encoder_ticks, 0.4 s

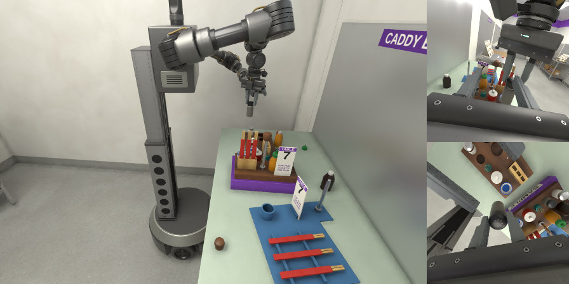R joints 107 11 -108 120 -69 8 -37, 415 -82 1142, -1 0 -100, 81 -58 -1, 33. L joints 62 37 -95 107 4 20 -119, 461 -26 1170, 0 -100 0, -100 0 0, 60. Torso joints 917. Base. Camera 212 -1096 1507, 1 86 -51, 100 -1 0
3270,2174,819,3415,1263,2140,1632,33,2757,2467,969,3267,2092,2275,691,60,917,0,0,2048

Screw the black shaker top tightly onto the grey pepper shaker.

3349,2181,817,3358,1274,2235,1079,26,2757,2467,970,3268,2092,2274,690,60,916,0,0,2048
